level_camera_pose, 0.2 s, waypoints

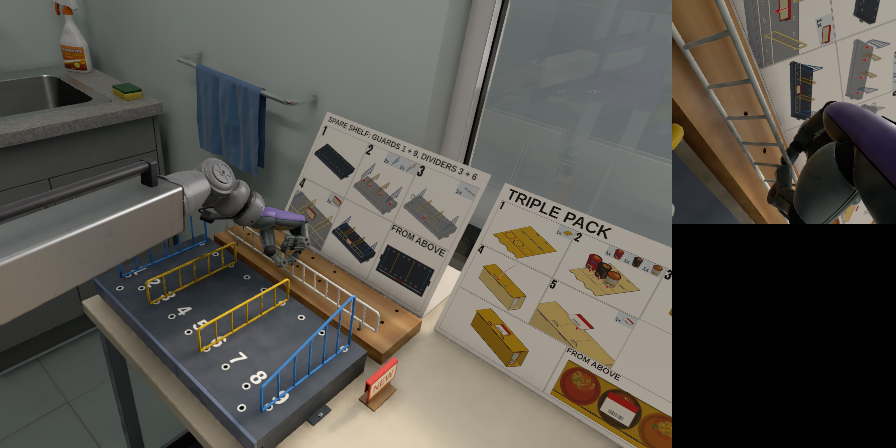R -31 557 739, 42 82 -38, 68 -1 74, 0, tips 18 39 104, 20 53 102, 7 31 73, -8 28 66, -17 30 57. Base. Camera 1474, 4 53 85, 100 -8 0
R492639435542582462568499574000t500500500i500500500m500500500r500500500l500500500 B500500500

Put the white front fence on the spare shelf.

R492632435542582462568499574000t501504498i501496498m500500498r500500499
